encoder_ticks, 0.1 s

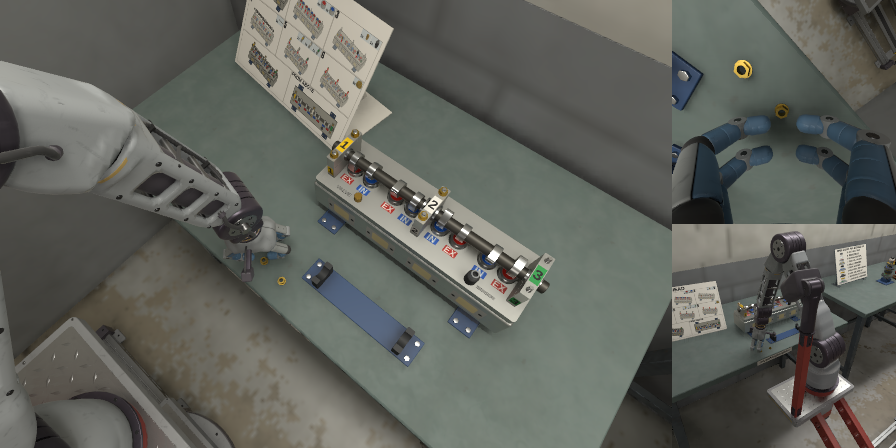R joints -6 30 132 20 13 -147, 673 66 900, 9 9 -99, -70 71 0, 25, tips 19 -20 130, 18 20 130, -18 20 131, -18 -20 131. Torso joints 470. Base. Camera 558 -249 1639, 32 28 -91, 65 -76 -1
1975,2393,3549,2271,2195,375,25,19,-20,130,18,20,130,-18,20,131,-18,-20,131,470,0,0,2048

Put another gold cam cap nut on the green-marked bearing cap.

1978,2393,3550,2273,2194,371,25,19,-20,131,18,21,130,-18,19,131,-18,-20,131,470,0,0,2048
